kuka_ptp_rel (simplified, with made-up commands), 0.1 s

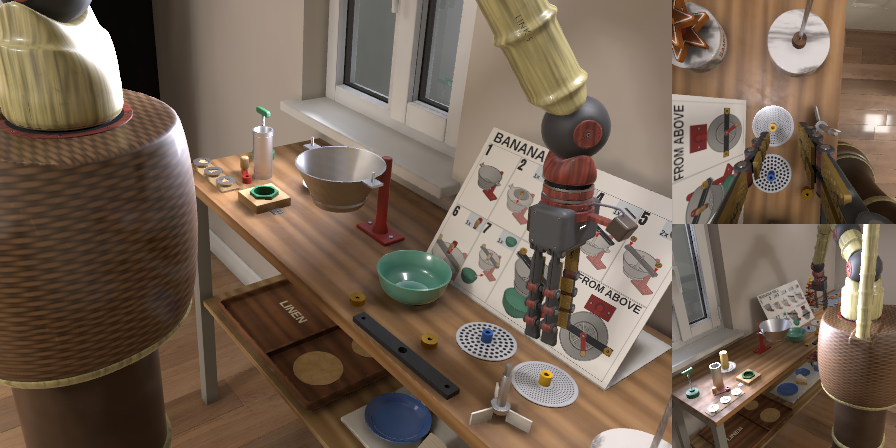R joints 52 63 -2 83 -13 31 -128, 450 -589 133, -4 -14 -99, -100 6 3, 43. Torso joints 414. Base. Camera -289 -885 665, 62 62 -48, 73 -69 5

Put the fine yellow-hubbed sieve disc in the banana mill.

PTP_REL {A1 0.11, A2 3.21, A3 -0.76, A4 -4.35, A5 2.91, A6 3.23, A7 -2.91}
GRIP(40.1)
